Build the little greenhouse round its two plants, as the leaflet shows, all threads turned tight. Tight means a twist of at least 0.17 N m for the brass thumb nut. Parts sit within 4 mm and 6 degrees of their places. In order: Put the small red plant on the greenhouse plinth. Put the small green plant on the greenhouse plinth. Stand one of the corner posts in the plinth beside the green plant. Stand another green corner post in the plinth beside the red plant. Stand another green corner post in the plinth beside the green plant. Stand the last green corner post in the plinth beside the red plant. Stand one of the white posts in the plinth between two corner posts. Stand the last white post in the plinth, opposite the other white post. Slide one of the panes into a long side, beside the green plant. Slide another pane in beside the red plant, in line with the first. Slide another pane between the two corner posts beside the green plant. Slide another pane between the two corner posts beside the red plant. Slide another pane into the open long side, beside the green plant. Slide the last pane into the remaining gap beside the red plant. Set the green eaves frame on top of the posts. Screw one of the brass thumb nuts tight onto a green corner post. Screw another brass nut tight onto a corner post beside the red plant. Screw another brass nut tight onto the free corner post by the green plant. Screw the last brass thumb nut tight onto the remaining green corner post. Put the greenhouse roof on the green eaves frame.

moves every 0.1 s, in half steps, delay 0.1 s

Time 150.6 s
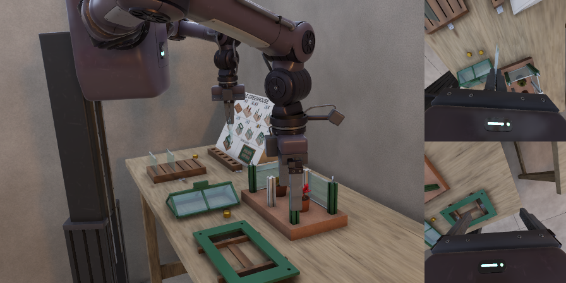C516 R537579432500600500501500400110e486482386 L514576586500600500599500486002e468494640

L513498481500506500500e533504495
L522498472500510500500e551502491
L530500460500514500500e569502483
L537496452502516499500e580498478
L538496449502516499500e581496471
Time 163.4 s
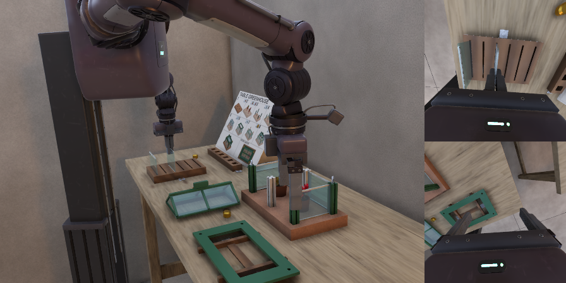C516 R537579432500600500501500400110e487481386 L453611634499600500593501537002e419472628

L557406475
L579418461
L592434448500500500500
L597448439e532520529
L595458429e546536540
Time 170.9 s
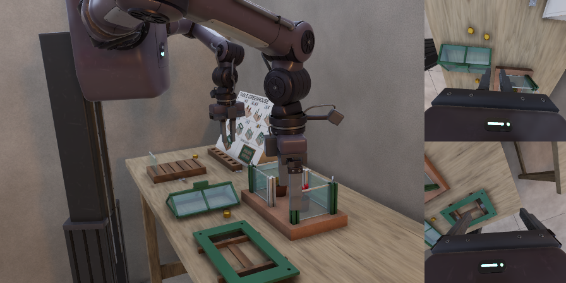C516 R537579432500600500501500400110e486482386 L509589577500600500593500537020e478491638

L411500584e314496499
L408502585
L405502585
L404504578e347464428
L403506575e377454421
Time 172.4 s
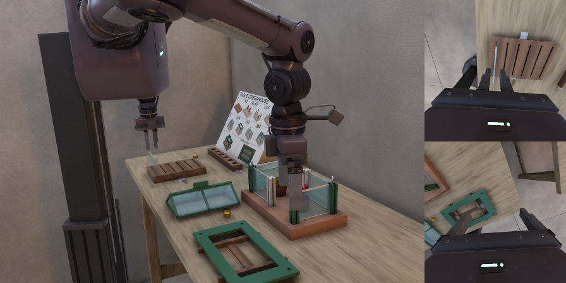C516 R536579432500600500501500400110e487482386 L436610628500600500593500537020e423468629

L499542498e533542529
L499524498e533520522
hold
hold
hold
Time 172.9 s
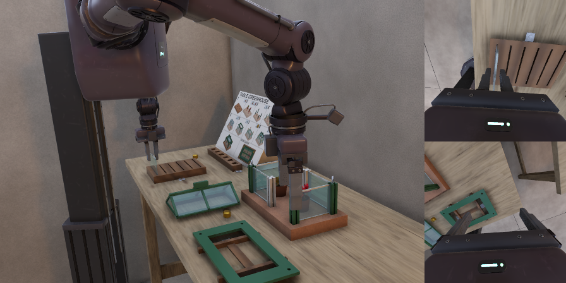C516 R537579432500600500501500400110e487482386 L436618628500600500593500537020e428473633

hold
hold
L498500496
L500500496
hold
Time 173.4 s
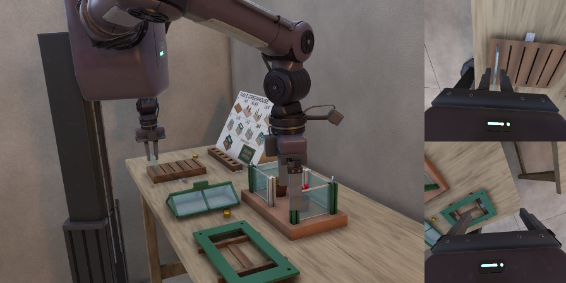C516 R536579432500600500501500400110e487482386 L436618627500600500593500537020e428473633

hold
hold
L497500499500500500480
hold
hold
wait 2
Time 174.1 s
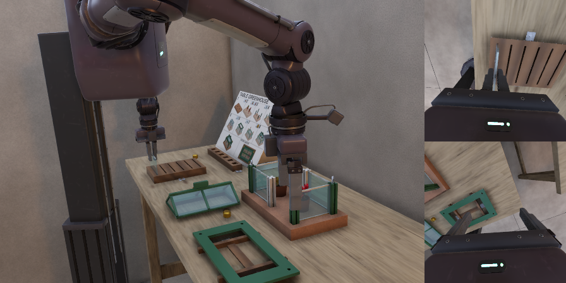C516 R536579432500600500501500400110e487482386 L436618627500600500593500537002e428473633

hold
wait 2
L497476499
L502452499
L517430494
L540416490e479428459
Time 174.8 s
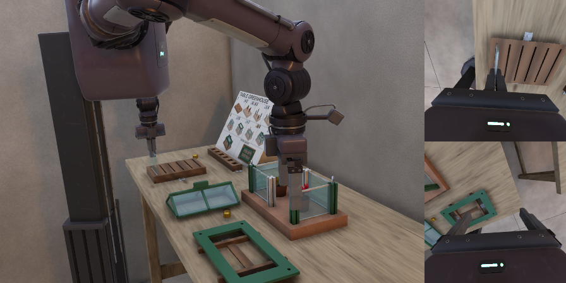C516 R536579432500600500501500400110e487482386 L437611627500600500593500537002e426464629

L567420484
L592434474
L605450468
L610462466e514512516
L608472458e522532527
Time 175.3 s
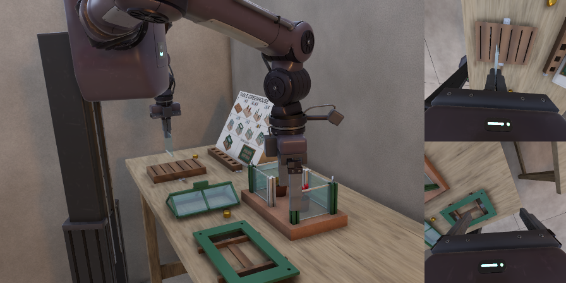C516 R536579432500600500501500400110e487482386 L457594622500600500593500537002e426455625

L606476452e536544538
L602476445e547554544
L601476437
L594478427
L588478419
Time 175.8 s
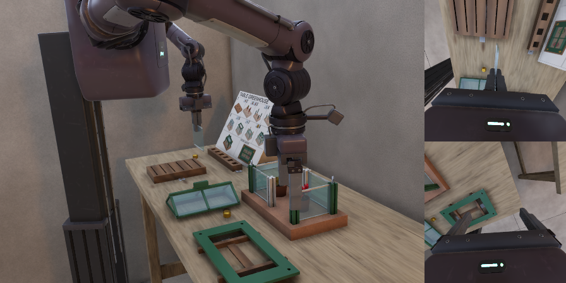C516 R536579432500600500501500400110e487482386 L489586606500600500593500537002e442472637

L581478413
L570478414
L548484433
L527490454
L518492463
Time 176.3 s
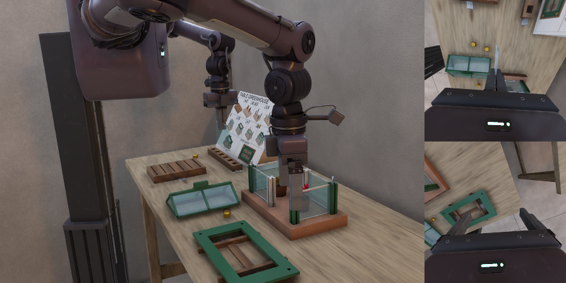C516 R537580432500600500501500400110e486482386 L508581585500600500593500537002e466492640

L515492466
L517494466
L522494463e561512484
L528492451e581496475
L535488437e597488466
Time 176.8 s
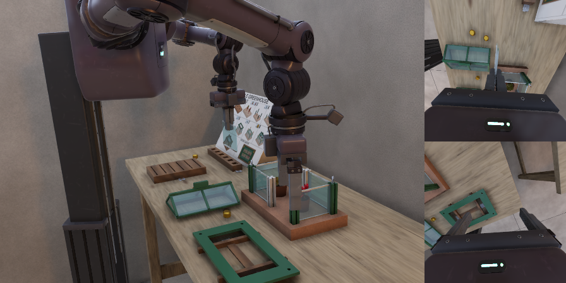C516 R536579432500600500501500400110e486482386 L514579575500600500593500537002e482497636

L536488430e600488455
L541490412e613478436
L546492396e622462416
Re503498501 L550496390e615448397
L549502388e598440390
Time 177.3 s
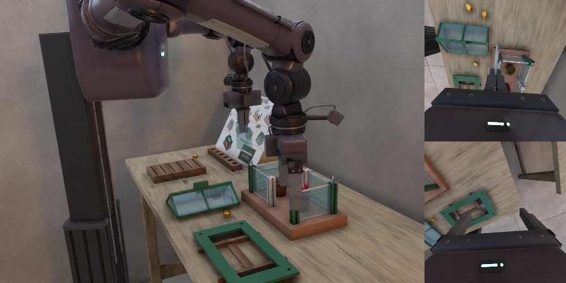C516 R537579432500600500501500400110e486482386 L525577554500600500593500537002e507491622

L550510390e581446380
L550518395e564476382
L551526401e548510391
L547534407e536526403
L536534430e523526423
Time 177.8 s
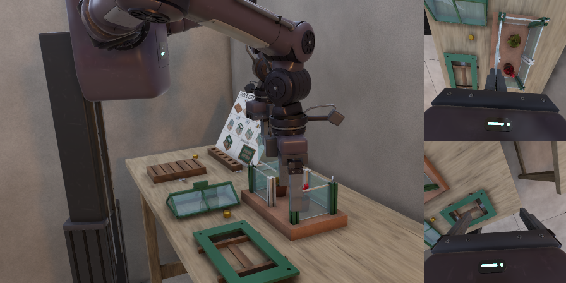C516 R536580432500600500501500400110e486482386 L541582521500600501593500537002e530484585

L523526456
L510516480
L500504496
hold
hold
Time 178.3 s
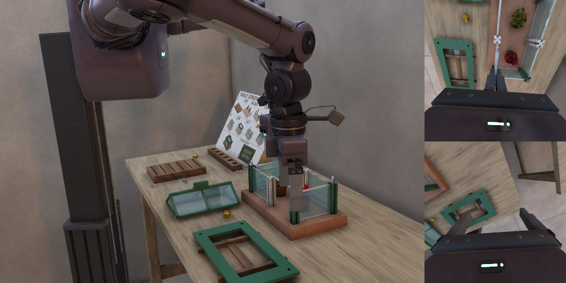C516 R536580432500600500501500400110e486481386 L546587512500600500593500537002e532486578

hold
hold
hold
L498498505
hold
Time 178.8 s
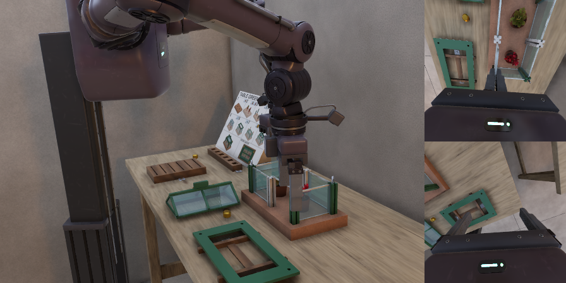C516 R537580432500600500501500400110e486482386 L546587512500600500593500537002e532487578

hold
hold
hold
L496502502
L496506502
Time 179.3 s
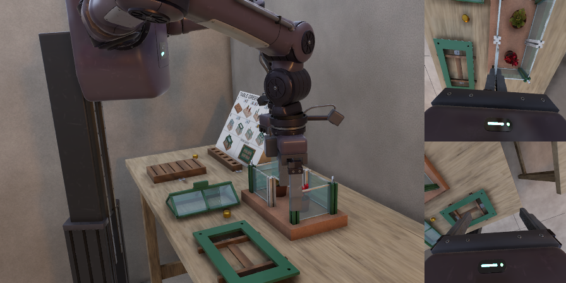C516 R537580432500600500501500400110e486481386 L546588513500600500593500537002e532487578

L497508504
L497510504
L497510504
hold
hold
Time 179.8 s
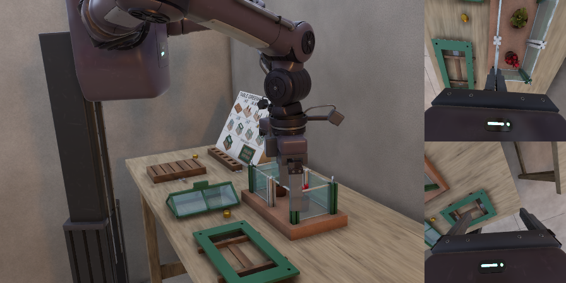C516 R537580432500600500501500400110e486481386 L546590513500600500593500537002e532488578

hold
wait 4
L496518502
L496540502
L497554504
L499558503
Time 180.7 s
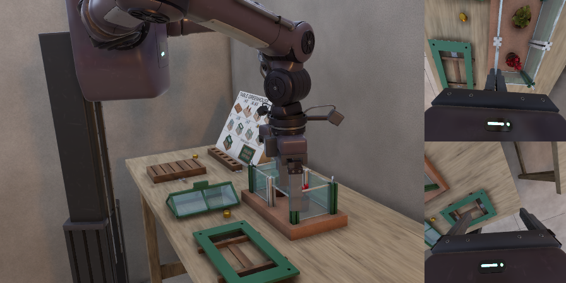C516 R536580432500600500501500400110e486482386 L546596513500600500593500537002e532491577

L498560501
L498556501e499530483
L496542502e499522487
L497526504e499516489
L499510503
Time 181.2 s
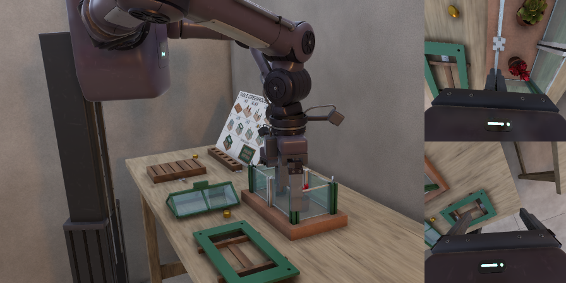C516 R537580432500600500501500400110e486482386 L546611513500600500593500537002e532500573

hold
hold
hold
L496498502500500500518
hold
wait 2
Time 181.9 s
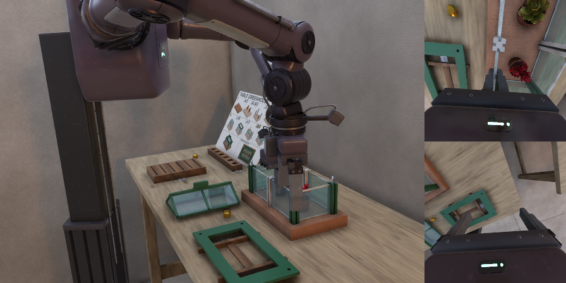C516 R537580432500600500501500400110e486482386 L546612513500600500593500537020e532500573

L499500503
hold
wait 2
R500496480 L496474502
R501494455 L496450500499500498530
R504494425 L489440490
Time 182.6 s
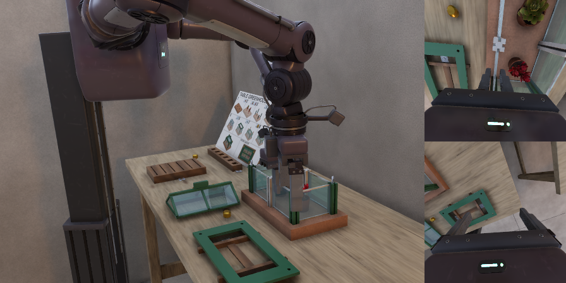C516 R537579429500600500501500400110e483482385 L546608513500600500593500537020e532498574

R510498398 L477444475
R510506389e468502489 L460470453
R510510394 L443502432
R507510417 L437534419e498532415
R501510446 L437558419
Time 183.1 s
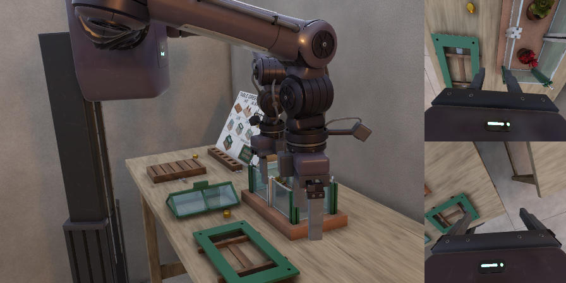C516 R539580404500600500501500400110e474484381 L537600502501600500593499537050e532496568

R500504476 L447578430
R498498496 L461588445
L479576470
L492556488
L499530498
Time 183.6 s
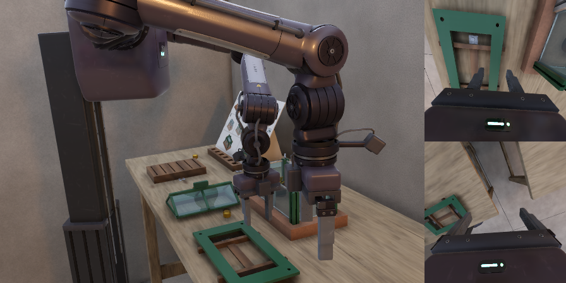C516 R540582396500600500501500400110e473484381 L526622484500600500593500537050e526513546

hold
hold
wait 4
R497496504
hold
R497498504
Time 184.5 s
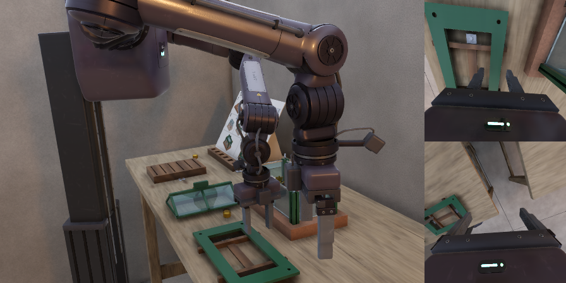C516 R540582396500600500501500400110e473484381 L526625484500600500593500537050e526514546

hold
L496502502
L497518504500498500500e490526498
L498536505e483542501
L498542505
L499540503500500500500
